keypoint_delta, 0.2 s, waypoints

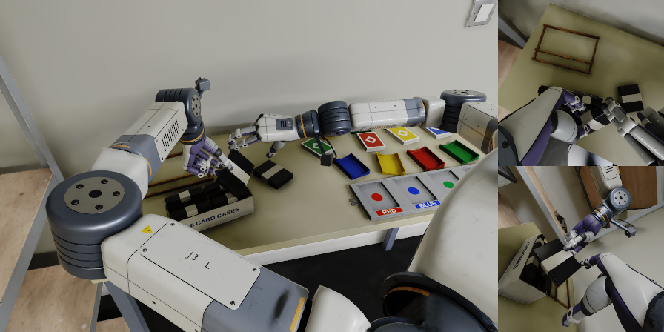R -10 511 698, -58 75 33, -82 -51 -27, 96, tips 15 -13 123, 24 104 125, 7 106 126, -10 40 65, -22 40 57. L -80 516 630, 68 74 0, 67 -62 -41, 16, tips 14 -30 125, 25 -61 127, 7 -62 125, -10 -43 56, -22 -41 51. Base. Camera 671, -2 63 78, 100 3 0

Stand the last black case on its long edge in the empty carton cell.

R499506524519508490513529475t500499499i500502500m500500500r500500500l500500502 L513485495466529478485508467t503483495i498511496m499506497r500500500l500500500 B500500500
